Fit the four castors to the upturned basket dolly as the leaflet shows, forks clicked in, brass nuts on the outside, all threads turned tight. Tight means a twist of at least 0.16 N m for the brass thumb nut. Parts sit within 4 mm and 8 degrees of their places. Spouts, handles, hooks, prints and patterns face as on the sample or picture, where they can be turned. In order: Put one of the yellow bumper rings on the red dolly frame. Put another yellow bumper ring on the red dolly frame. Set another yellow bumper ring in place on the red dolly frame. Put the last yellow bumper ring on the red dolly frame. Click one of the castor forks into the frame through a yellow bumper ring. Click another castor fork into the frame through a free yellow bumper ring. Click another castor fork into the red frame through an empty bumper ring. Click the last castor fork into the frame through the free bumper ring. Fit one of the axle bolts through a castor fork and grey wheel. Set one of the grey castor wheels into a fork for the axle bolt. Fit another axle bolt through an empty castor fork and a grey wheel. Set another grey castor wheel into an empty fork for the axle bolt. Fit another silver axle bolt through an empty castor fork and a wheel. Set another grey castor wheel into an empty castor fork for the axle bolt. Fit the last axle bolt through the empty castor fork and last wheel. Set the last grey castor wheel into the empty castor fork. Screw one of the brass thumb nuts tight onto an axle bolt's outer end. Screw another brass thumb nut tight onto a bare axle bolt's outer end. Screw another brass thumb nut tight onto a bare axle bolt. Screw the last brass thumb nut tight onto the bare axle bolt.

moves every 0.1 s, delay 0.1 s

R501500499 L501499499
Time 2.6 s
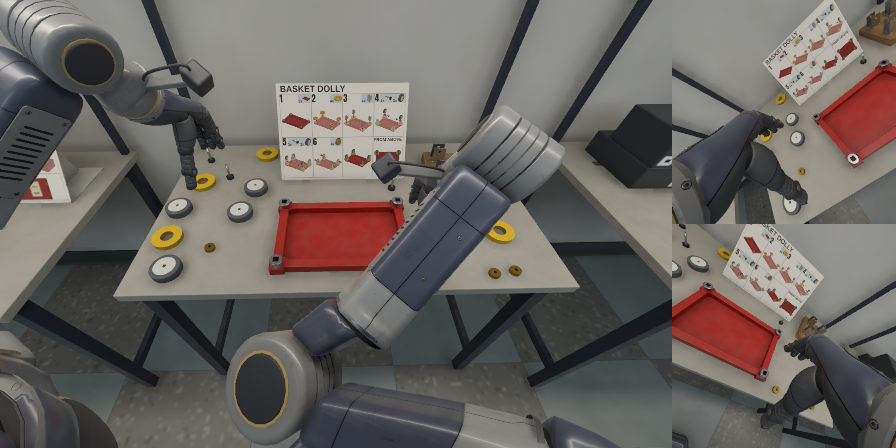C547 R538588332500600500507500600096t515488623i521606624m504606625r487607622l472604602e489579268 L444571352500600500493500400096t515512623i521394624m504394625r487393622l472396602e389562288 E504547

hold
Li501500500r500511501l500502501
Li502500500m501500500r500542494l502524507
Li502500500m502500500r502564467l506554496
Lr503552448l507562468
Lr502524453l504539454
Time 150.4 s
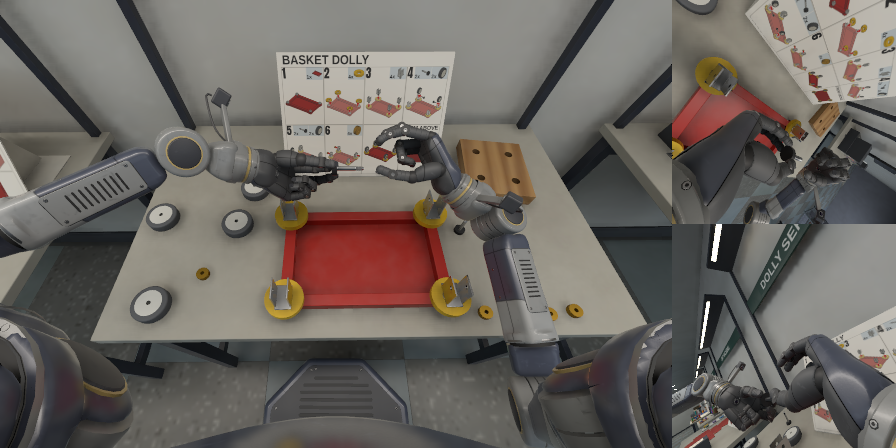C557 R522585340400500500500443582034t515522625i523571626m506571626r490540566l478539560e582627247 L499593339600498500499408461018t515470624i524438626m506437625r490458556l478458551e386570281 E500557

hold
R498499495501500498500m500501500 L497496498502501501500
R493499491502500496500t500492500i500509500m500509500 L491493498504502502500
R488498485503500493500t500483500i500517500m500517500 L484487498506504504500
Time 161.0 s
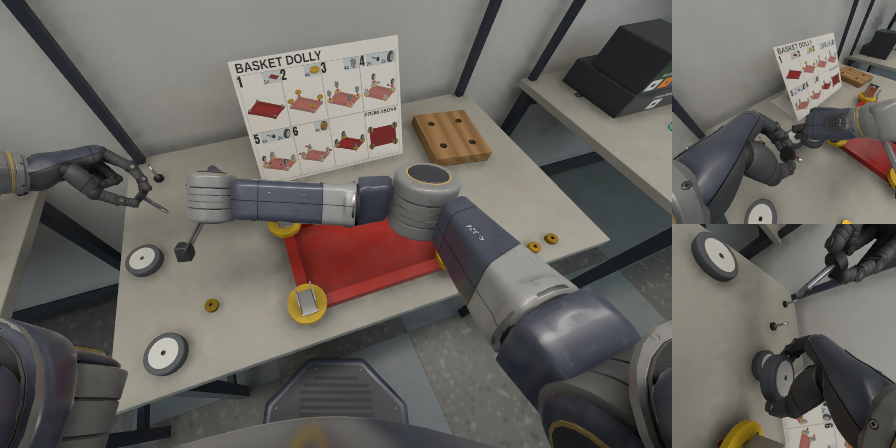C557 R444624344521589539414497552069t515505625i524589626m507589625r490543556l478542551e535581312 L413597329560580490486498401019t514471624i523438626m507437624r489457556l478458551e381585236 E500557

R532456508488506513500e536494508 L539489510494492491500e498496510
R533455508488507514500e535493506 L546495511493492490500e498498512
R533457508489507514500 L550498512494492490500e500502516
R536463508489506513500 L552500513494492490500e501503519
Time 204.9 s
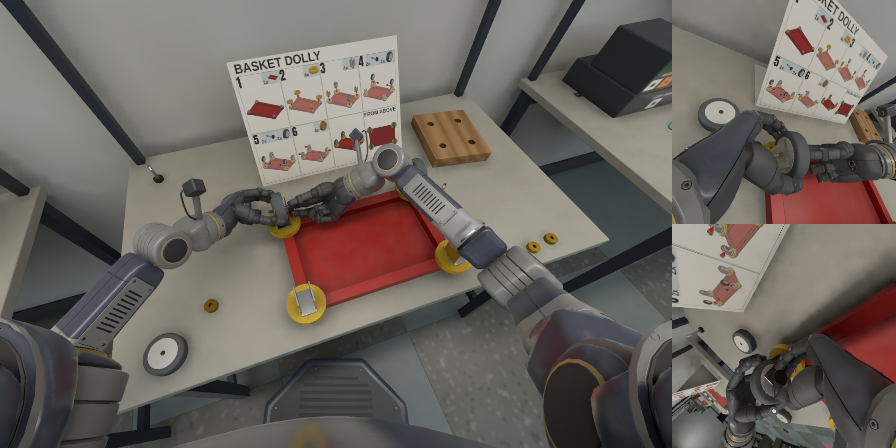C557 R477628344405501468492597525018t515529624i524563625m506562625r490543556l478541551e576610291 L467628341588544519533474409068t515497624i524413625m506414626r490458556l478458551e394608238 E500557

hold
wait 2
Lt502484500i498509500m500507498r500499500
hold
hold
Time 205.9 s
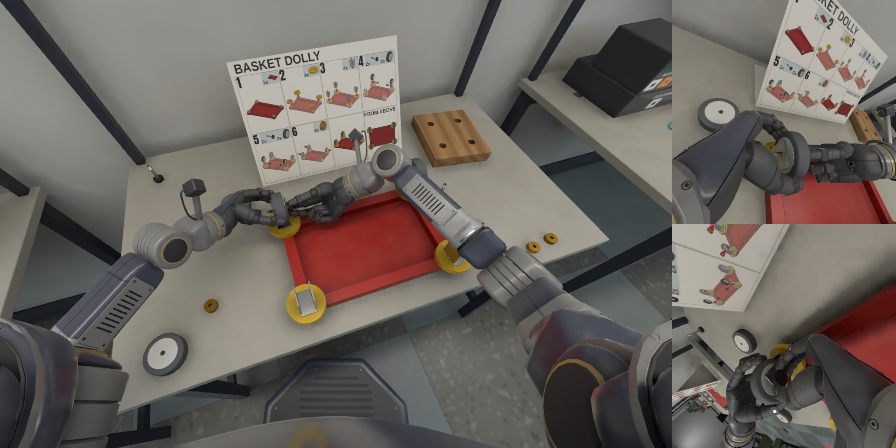C557 R477628344405501468492597525020t515528624i524563625m506563625r490543556l478541551e576610291 L467628341588544519533474409069t515497624i524413625m506413625r490458556l478458551e394608238 E500557

Rt500498500i500504500m500504500 Lt500503500i500496500m500496500
Rt500498500i500504500 Lt500506500i500492500m500491500r500501502l500501501
Rt500499500m500503500 Lt500503500m500493500r500501506l501503503
Ri500503500 Lt500501500r500500505l500501504
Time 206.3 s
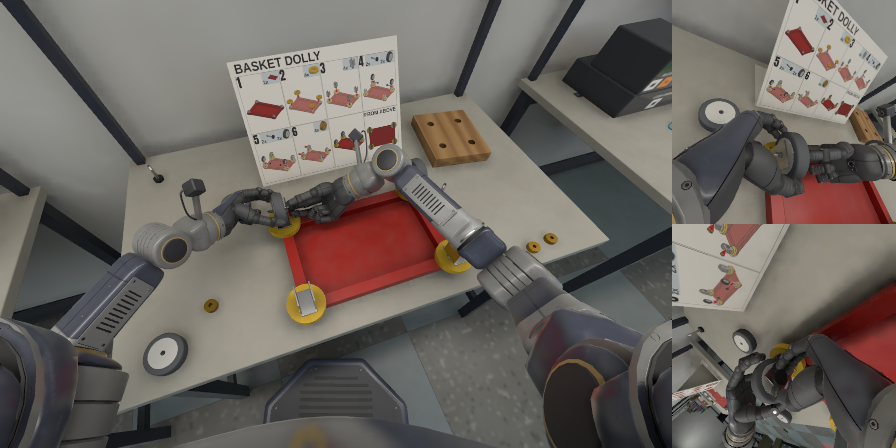C557 R477628344405501468492597525025t515525624i524566625m506566625r490543556l478541551e576610291 L467628342588544519533474409079t515502624i524408625m506408626r490459556l478458551e394608238 E500557

Lr500500503l501501503
Ri500502501 Lr500500502l501501505
Rm500500501 Lr500500502
Lr500500502l500501504
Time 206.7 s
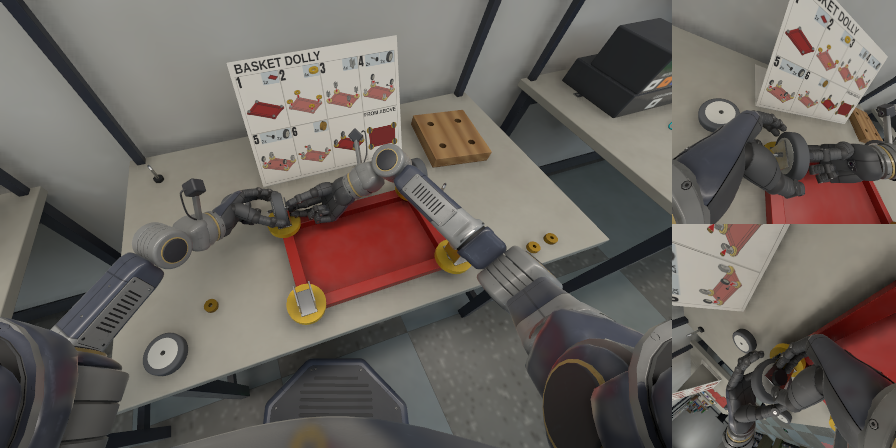C557 R477628344405501467492597525027t515525624i524568625m506567625r490543556l478541551e576610291 L467628342588544519533474409084t515503624i524404625m506404626r490459561l479460555e394608238 E500557

Rm500499500 Lr500500502l500500502
Lr500500502
Lr500500502
R502499500 L499498498
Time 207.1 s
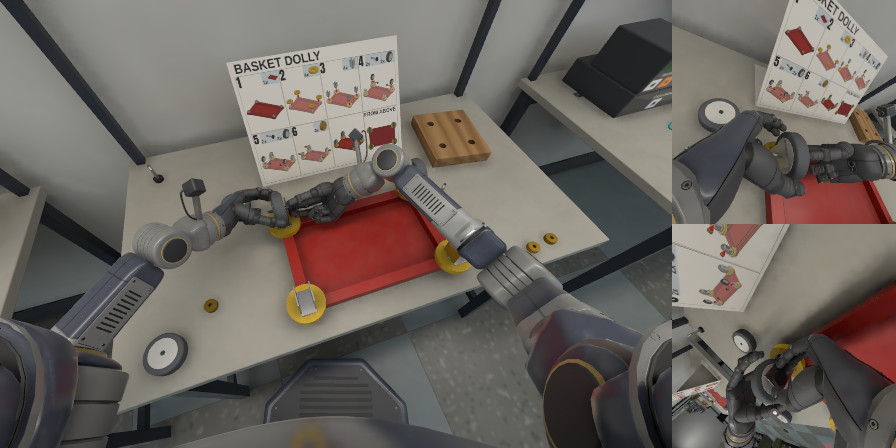C557 R477628344405501468492597525027t515525624i524568625m506567625r490543556l478541551e576610291 L467628341588544519533474409084t515503624i524404625m506404626r490459564l479461559e394608238 E500557

R506499501 L495496497
R511497503i500499500m500502500r500499502l500499501 L489491497
R516492504i500499500r500498504l500499503e509495502 L482485496
R517487505r500499503 L475480498500501503500
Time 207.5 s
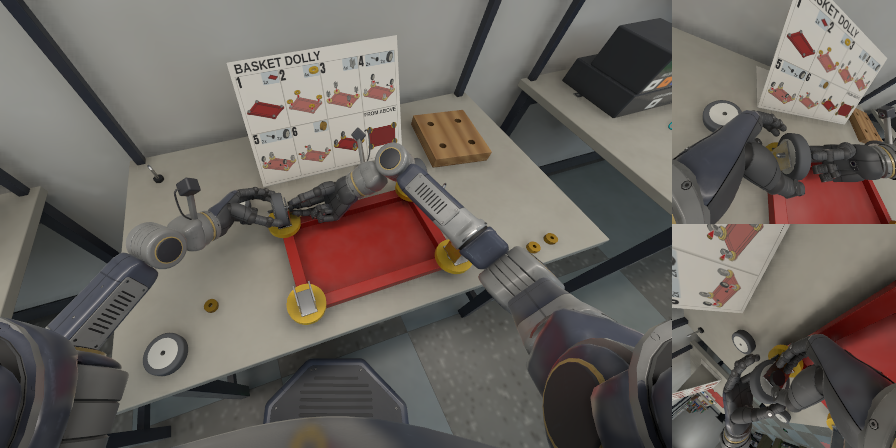C557 R479628345405501467492597525028t515525624i524569626m506567625r490543556l478541551e577610291 L465626341588544519533474409084t515503624i524404625m506404626r490459565l479461559e392606237 E500557

R514484504i500501500r500499506l501499506 L469475502500502506500e478470503
R509487502i500501500l501500504 L466471507500503509500t500492500i500508500m500508500e477465510
R504494500r500500504 L464469513500505513500t500488500i500512500m500511500e478462518
Rr500500502l500500502 L463470519501506515500t500488500i500512500m500511500e481462523
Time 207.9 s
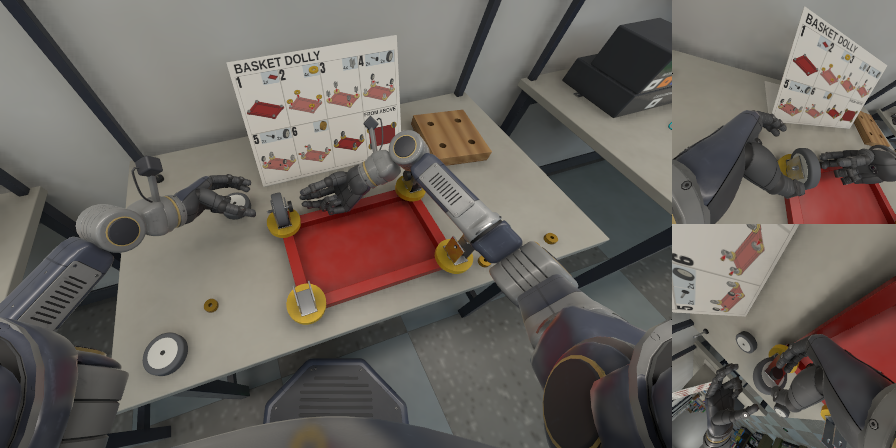C557 R485622347405501468492597525029t515525624i524569626m506569625r490541562l478540557e581607292 L451616342584551517533477408081t515501624i524405625m506405626r490459565l479461559e384593237 E500557

Rr500500502 L462474522501506516500t500489500i500512500m500512500
L460481523500506517500t500489500i500511500m500512500
L458488524500506517500t500497500i500502500m500502499
Rr500499501l501500501 L456494524501506517500t501480497i499509499m500509498r500500499l500500498e497479523
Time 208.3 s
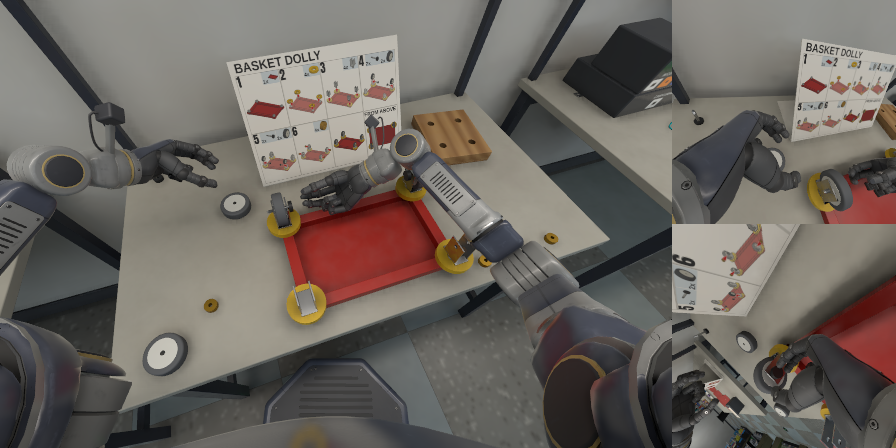C557 R485622347405501467492597525029t515525624i524569626m506569625r490541565l478540559e581607292 L434606351571570510529484405051t515487625i524421625m506421626r490459565l479461559e377578247 E500557

L455497524501506517500t500497500i500503500m500503500r500500501l501500500e498479522
Rl501499501 L455498525501506517500t500501500i500501500m500501500
L456498525500505517500t500506501i500499500m500499501l500500501
L456501525500505517500
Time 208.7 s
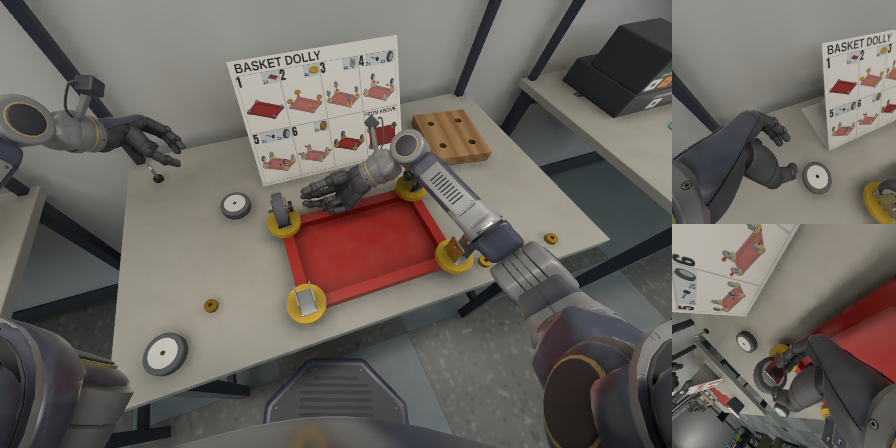C557 R485622347405501468492597525029t515525624i524569626m506569625r490540566l479539560e581607292 L413605362552585504522491403038t515479624i524426625m506426625r490459566l479461559e376570257 E500557

L458505523501506517500e505488525
L461512521501506518500
L464521520501506518500
L467529519501506517500
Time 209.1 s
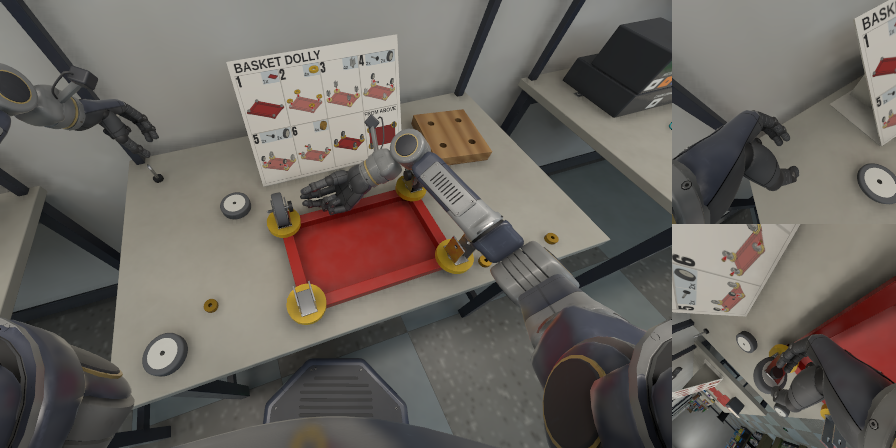C557 R485622346405501468492597525029t515525624i524569626m506569625r490540566l479539560e581607292 L394608372529596501515496401041t515481624i523426625m506425625r490459566l478461560e378565268 E500557

R501499499 L470535516500505516500
L476535513500504514500
L483531509501503511500e508508514
L490524505501502508500e506507509
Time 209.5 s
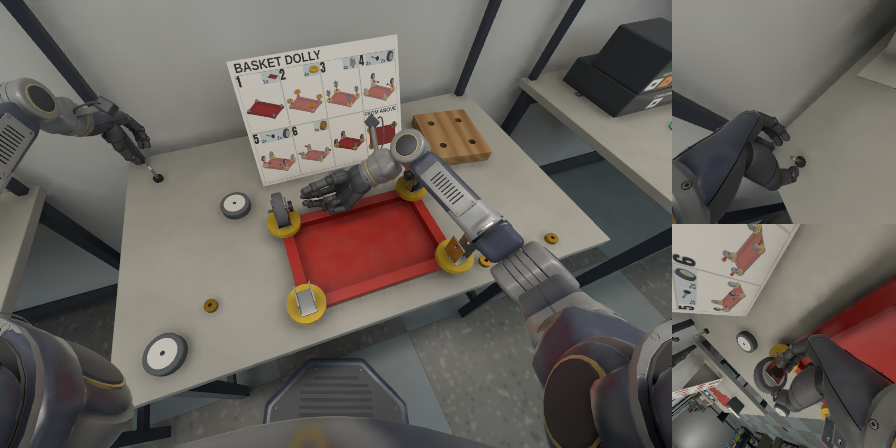C557 R485622346405501467492597525029t515525624i524569626m506569625r490540566l479539560e581607292 L379622380507600499507499400041t515481624i523426625m506425625r490459566l478461560e383569276 E500557

L495515502
L500508500
hold
hold
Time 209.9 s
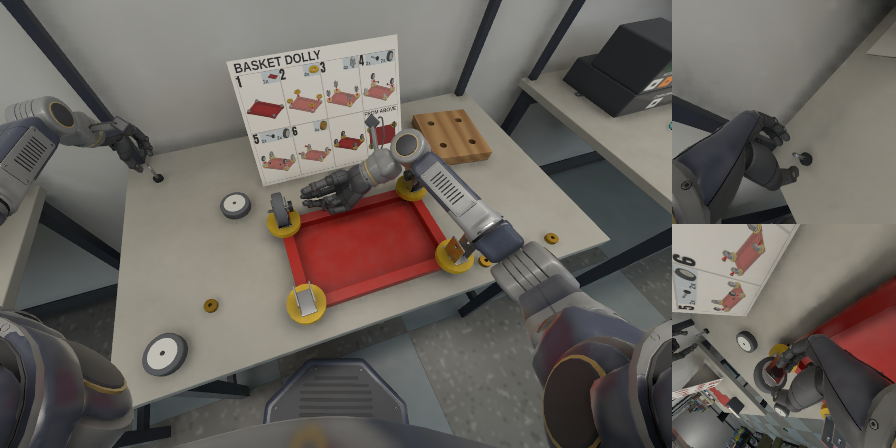C557 R485621346405501467492597525029t515525624i524569626m506569625r490540566l479539560e581607292 L376630382500600500506500400041t515481624i523426625m506425625r490459566l478461560e384572278 E500557

hold
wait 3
L502498498
R502499499
hold
